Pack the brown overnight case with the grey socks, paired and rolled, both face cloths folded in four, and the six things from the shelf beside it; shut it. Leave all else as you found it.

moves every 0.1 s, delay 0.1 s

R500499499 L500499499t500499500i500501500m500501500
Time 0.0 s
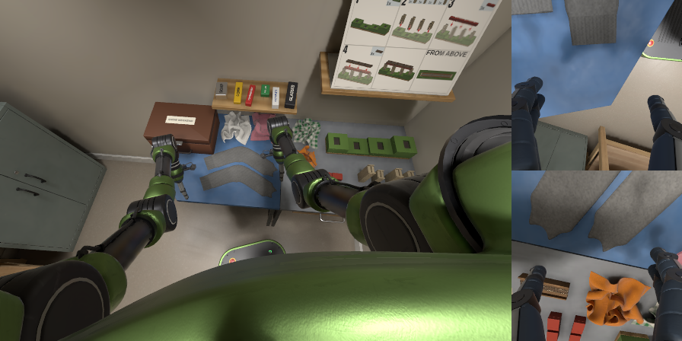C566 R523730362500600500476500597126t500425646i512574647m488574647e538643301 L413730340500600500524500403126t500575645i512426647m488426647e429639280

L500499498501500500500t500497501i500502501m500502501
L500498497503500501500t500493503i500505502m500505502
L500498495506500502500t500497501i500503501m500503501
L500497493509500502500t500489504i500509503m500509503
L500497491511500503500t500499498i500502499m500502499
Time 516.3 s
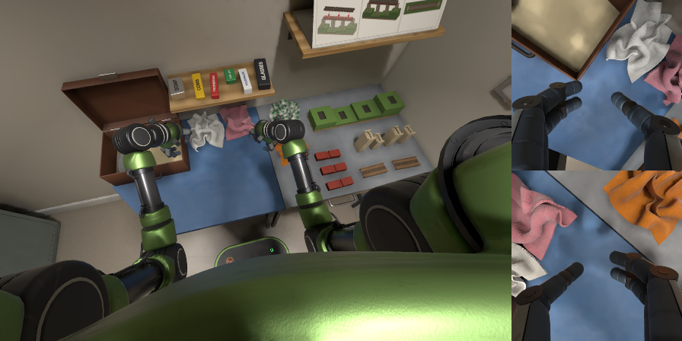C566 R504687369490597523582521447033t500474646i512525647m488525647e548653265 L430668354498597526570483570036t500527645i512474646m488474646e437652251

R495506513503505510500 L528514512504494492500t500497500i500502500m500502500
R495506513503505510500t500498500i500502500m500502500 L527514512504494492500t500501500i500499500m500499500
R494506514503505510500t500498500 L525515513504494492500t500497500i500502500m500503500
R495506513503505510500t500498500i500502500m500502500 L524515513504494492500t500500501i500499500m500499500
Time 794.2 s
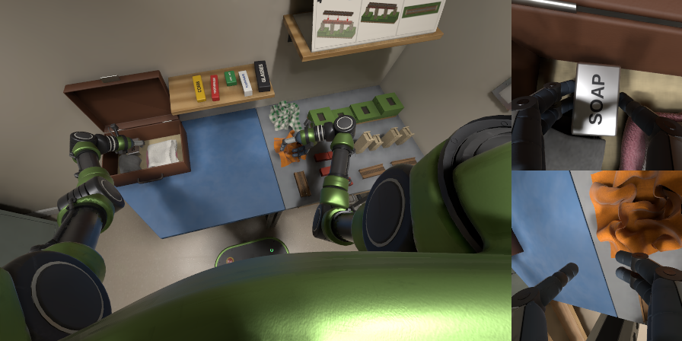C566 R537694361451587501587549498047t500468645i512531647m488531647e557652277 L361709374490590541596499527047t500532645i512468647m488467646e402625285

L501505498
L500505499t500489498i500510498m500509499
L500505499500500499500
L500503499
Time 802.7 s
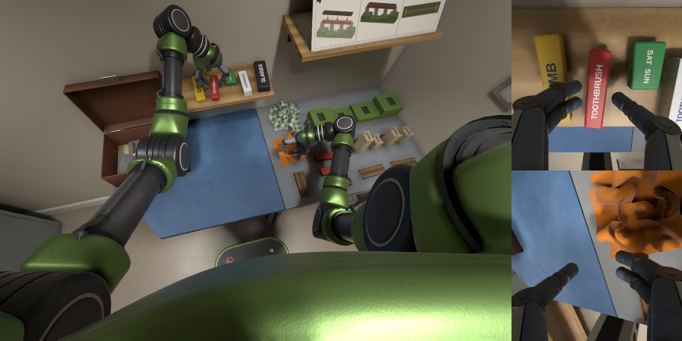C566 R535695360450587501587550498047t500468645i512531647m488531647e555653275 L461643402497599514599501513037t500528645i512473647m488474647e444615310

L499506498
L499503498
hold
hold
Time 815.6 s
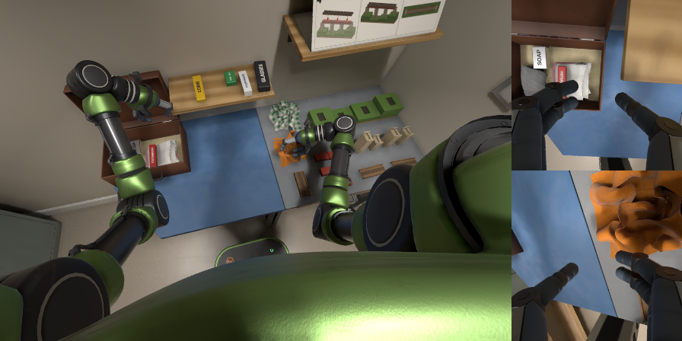C566 R537694362451587501587550498047t500468645i512531647m488531647e557652277 L419643370494596528598501520047t500532645i512469646m488469646e427639282

L548478518t500501501i500498500m500498500
L548484519501501501500
L549487521t500502500
L550489523501501500500t500501500
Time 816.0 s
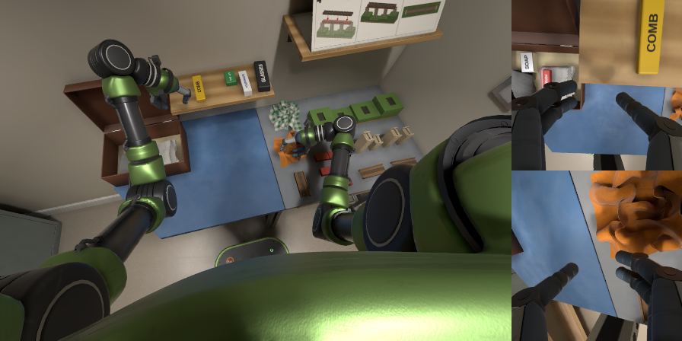C566 R537694362451587501587550498047t500468645i512531647m488531647e557652277 L435636376493596528598501519049t500533646i512467646m488467646e433635289

L551489525500501500500t500502500i500499500m500499500
L552491526500501500500t500501500
L553491527t500501500i500498500m500498500
L553493528501501500500t500501500
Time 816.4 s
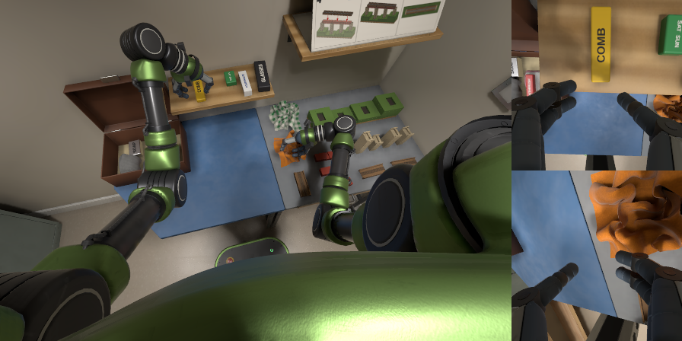C566 R537694362450587501587550498047t500468645i512531647m488531647e556652277 L453633385493596528598502518051t500535645i512467646m488467646e441630296

L553493528501502500500t500501500
L552494529
L552495529t500501500i500499500m500499500
L552497528500501500500
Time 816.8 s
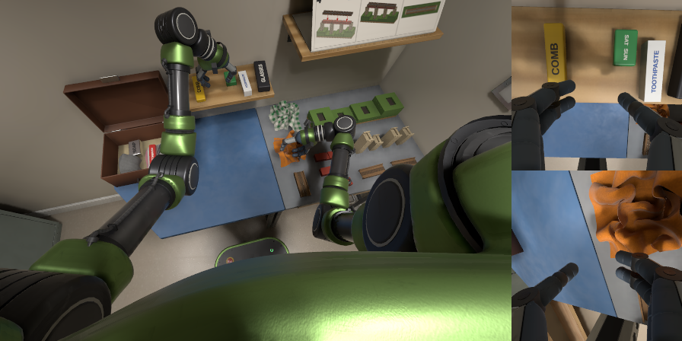C566 R535695360450587501587550498047t500468645i512531647m488531647e555653276 L470632395493596528599502516053t500536645i512465646m488465646e448624302

L551499527
L551502526500502500500
L550506526t500501500i500499500m500499500
L547509525500502500500
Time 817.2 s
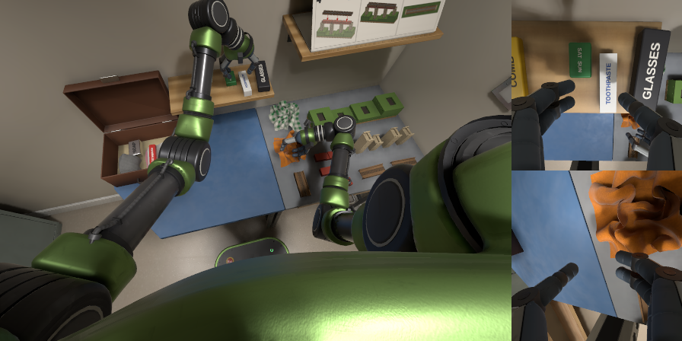C566 R535695360450587501587550498047t500468645i512531647m488531647e555653275 L488632405493596528599503514054t500536645i512465646m488465646e457615308

L543511523
L535511518500502499500
L527509513
L516505507
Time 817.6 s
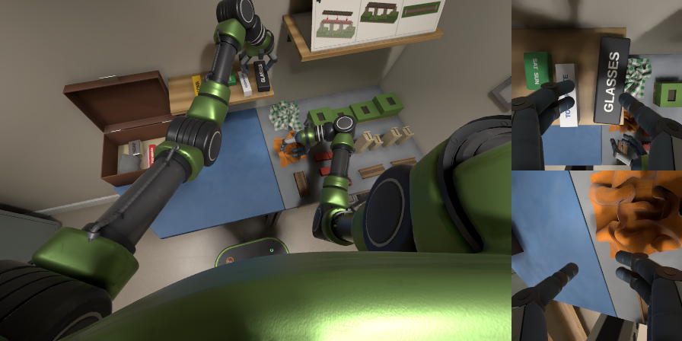C566 R535695360450587501587550498047t500468645i512531647m488531647e554653275 L502636412494596527599503512056t500537645i512464646m488464646e465603313

hold
L501500500
hold
hold
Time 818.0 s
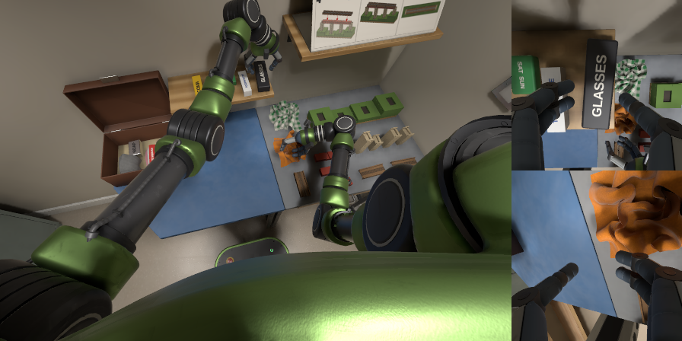C566 R535695360450587501587550498047t500468645i512531647m488531647e554653275 L505637414494596527599502512056t500537645i512464646m488464646e467599315

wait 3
L498498497
hold
L498499498
hold
